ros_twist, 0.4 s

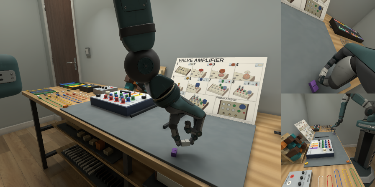R 270 -439 50, 6 -2 -100, 34 -94 3, 12, tips 15 26 124, 15 61 125, 6 45 63. Base. Camera -104 -406 266, 94 23 -23, 24 -97 -1

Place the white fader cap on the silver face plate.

twist: {linear: {x: 0.212, y: 0.100, z: 0.043}, angular: {x: -0.01, y: 0.01, z: 0.47}}
gripper: {position: 0.000}
thumb: {thumb_x: 0.000, thumb_y: 0.000, thumb_z: 0.000}
index: {index_x: 0.000, index_y: 0.000, index_z: 0.000}
middle: {middle_x: 0.000, middle_y: 0.000, middle_z: 0.000}
cmd_vel: {linear: {x: 0.000, y: 0.000}, angular: {z: 0.000}}
